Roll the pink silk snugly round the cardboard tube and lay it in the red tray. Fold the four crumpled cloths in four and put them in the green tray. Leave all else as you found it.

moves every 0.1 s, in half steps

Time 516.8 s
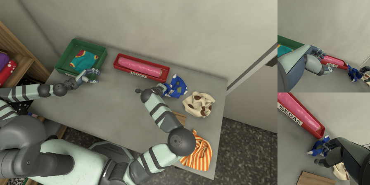C566 R526716347501600502556498583037t512514605i518564605m503564605r490565602e535641269 L443698363597522495494504400040t513487604i518434605m503434605r489435602e328676323

R499512510498524500500 L531504467495494470500
R498510508498522500500 L528502472496494474500e534536538
R499508506498516501500 L520502478497494481500e531532533
R499504504500510502500 L515502483498496485500e528524526
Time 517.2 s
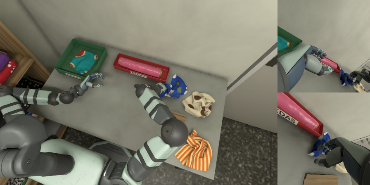C566 R525718350500600500569500573037t512514605i518564605m503564605r490565602e530641276 L449698358600503500500500400040t513487604i518434605m503434605r489435602e335682330

Le515514514
hold
hold
hold
L500498498
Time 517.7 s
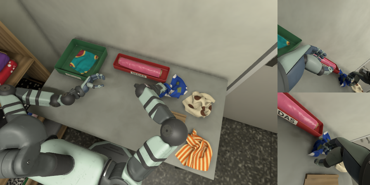C566 R525719350500600500570500571037t512514605i518564605m503564605r490565602e529641277 L450698357600500500500500400040t513487604i518434605m503434605r489435602e337684332

hold
R502500499 L501498496
L503498497
R503500497 L503498497
hold
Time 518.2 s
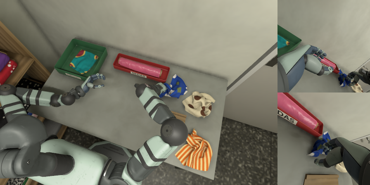C566 R526719350500600500570500571037t512514605i518564605m503564605r490565602e530641277 L450698356600500500500500400040t513487604i518434605m503434605r489435602e337684332

R500498498
L499498498
R503494495501500502500 L507500498500500502500m500501500
R509490488507500506500 L523504498500502508500
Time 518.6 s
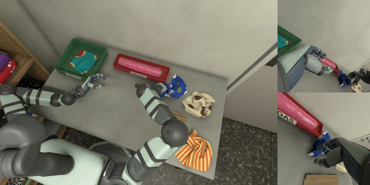C566 R526718350498600501570500571037t512514605i518564605m503564605r490565602e530641276 L451698356600501500500500400040t513487604i518434605m503434605r489435602e338684333

R520484480513500514500 L544510497500504515500t500499500i500501500m500500501
R527478474518498519500 L563514496500504523500t500494500i500503500m500501500
R531476469521496522500 L573514496501504527500t500499500i500501500m500501500r500501500
R531474469523496524500 L573514498501506527500t500497500i500502500m500502500
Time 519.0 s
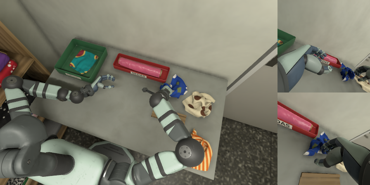C566 R532713344484598515569500573037t512514605i518564605m503564605r490565602e541644261 L465702356598518496496500400036t513484604i518436605m504435605r489435602e349675339

R530474471523498524500i500501500m500501500 L571516498501506527500t500501500i500501500r500502500
R530474471521498524500 L571516498501504527500
R528476470521498524500r500501500 L568516499502504525500t499500500m500501500
R526480470523498524500 L563514497502504525500e587464506
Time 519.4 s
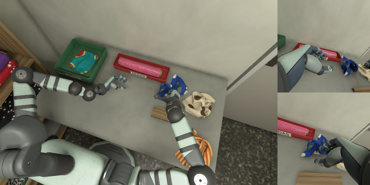C566 R538708339466589531568501574038t512514605i518565605m503565606r490565602e551655241 L481707356592538493492500400035t512484604i518437605m504437605r489436602e369662343

R526482472523498524500 L554516497501504521500t500498500i500501500r500501500e576476503
R525486473521498524500 L546516497502502517500t500499500m500501500e566484500
R525490473521498524500t500499500 L538518495502502515500t501498500i500501500
R525492473521500524500 L536518495501502513500t501500500
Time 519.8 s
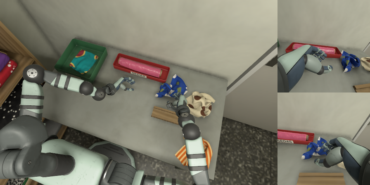C566 R544705333450575544566501575038t512514605i518565605m503565606r490565602e556672226 L491711355587549492490500400032t513483604i518438605m504438605r489437602e384658343

R523490473521500524500 L536516495501504513500m500501500r500501500
R523492473521498524500 L536516495503504513500
R523492473521498524500 L534516494503502513500i500501500
R523492473521500524500 L534516494501502513500t499500500
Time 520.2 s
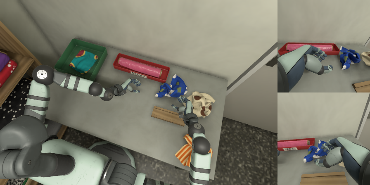C566 R550703328437556554566501575038t512514605i518565605m503565606r490565602e554689217 L500715354581558490488500401032t513483604i518439605m504439605r489438602e395657342

R523492473521500524500e485552471 L536516495501502513500t500498500i500501500r500501500
R523492473521500524500e484542473 L536516495503502513500t500499500m500501500
R523494473521500524500m500501500e483542477 L536516495503502513500t500498500i500501500
R525492475521498524500 L534516496501502513500t499500500
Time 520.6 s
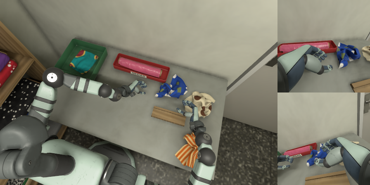C566 R556701322429535561565501576039t512514605i518565605m503565606r490565602e550701211 L508720354574566490486500401030t513482604i518440605m504439605r489439602e406658339

R523492475521498524500 L536516497500504515500
R521494474521500524500 L536516495503504513500
R521494474521500524500i500501500 L534516494503502511500t500499500m500501500r500501500
R520494478519498521500e488520491 L530514495501502511500
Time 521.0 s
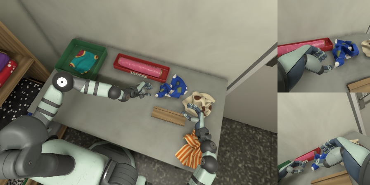C566 R560699317424514564565501576039t512514605i518565605m503566606r490565602e546709208 L515723353568573489484500401029t512482604i518440605m504440605r489439602e417659335

R515494483514498516500e492508492 L524510496501502511500
R510496486509500513500e493508494 L517506498
R504496491506500508500 L509504498501500502500
L500502498500500502500
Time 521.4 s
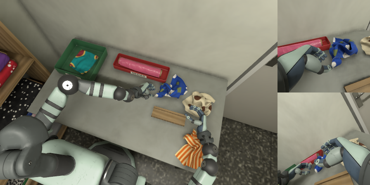C566 R564698314423500564564501577039t512514605i518566605m503566606r490565602e545711206 L520726352564576489483500401028t512481604i518440605m504440605r489440602e422661332

hold
hold
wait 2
R496498499 L496498499
R494496499 L496498501
